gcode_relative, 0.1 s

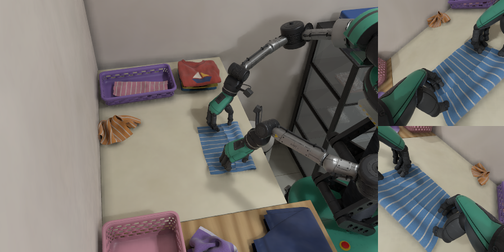R 584 -201 781, -20 11 -97, 96 20 -17, 37, tips 15 21 124, 21 73 125, 4 73 125, -12 71 122, -27 74 110. L 587 -14 786, -18 -11 -98, -96 22 15, 38, tips 15 -21 124, 21 -74 125, 4 -74 125, -12 -72 122, -27 -75 109. Base. Camera 919 782 1772, -14 -71 -69, -98 20 0

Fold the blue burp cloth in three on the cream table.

T1 G91 G1 X0.1 Y0.2 Z3.1 A0.0 B-0.2 C0.0 S39.8
T2 G91 G1 X0.2 Y0.0 Z4.1 A0.0 B0.0 C0.0 S40.2
